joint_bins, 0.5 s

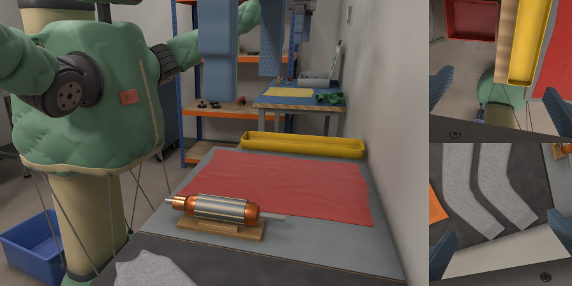R joints -19 125 25 95 123 -89 19, 707 -544 300, -1 0 -100, 0 100 0, 110. L joints 125 47 -97 114 120 -97 68, 626 165 303, -1 0 -100, 0 -100 0, 110. Torso joints 460. Base. Camera 786 -786 332, -40 85 -34, 91 41 -2

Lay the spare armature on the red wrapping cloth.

123 130 129 124 129 129 126 255 126 127 127 125 127 128 126 255 128 98 128 128
